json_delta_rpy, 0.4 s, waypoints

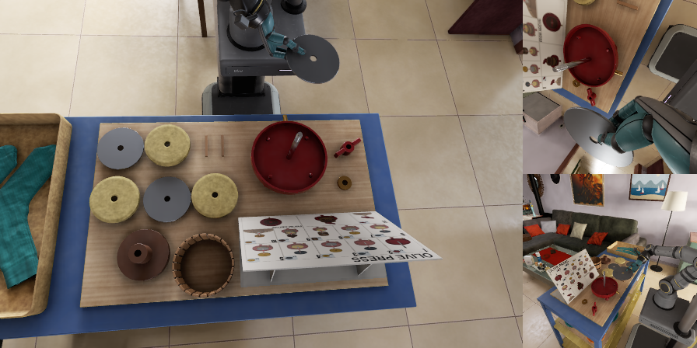R 325 90 1110, 43 90 1, 1 1 -100, 0, tips 13 34 104, 18 43 106, 3 44 105. Base. Camera 800 -89 1692, -30 11 -95, 8 99 9

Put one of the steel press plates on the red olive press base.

{"arm": {"position": {"x": 92.4, "y": -4.0, "z": -20.7}, "rotation": {"roll": 0.7, "pitch": 0.0, "yaw": 0.6}, "grip": 0.01, "thumb": {"thumb_x": 5.6, "thumb_y": 35.9, "thumb_z": -23.8}, "index": {"index_x": -2.8, "index_y": -25.2, "index_z": -15.3}, "middle": {"middle_x": 1.3, "middle_y": -13.8, "middle_z": -7.9}}, "base": {"forward": 0.0, "left": -0.1, "turn_left": 0.0}}
